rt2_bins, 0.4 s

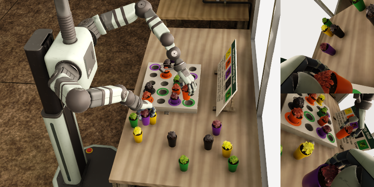R 407 -154 144, 0 -1 -100, 65 76 -1, 39, tips 12 14 104, 18 65 105, 3 65 105, -11 60 102. L 583 50 135, 0 0 -100, -77 64 0, 39, tips 13 -14 105, 18 -65 105, 3 -65 105, -10 -59 102. Base. Camera 693 -1399 1370, -18 74 -65, 98 17 -8

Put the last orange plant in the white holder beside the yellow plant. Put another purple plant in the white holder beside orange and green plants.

0 143 202 128 129 128 137 180 128 128 128 128 128 128 128 128 128 128 128 128 138 192 128 128 128 123 180 128 128 128 128 128 128 128 128 128 128 128 128 128 128 128
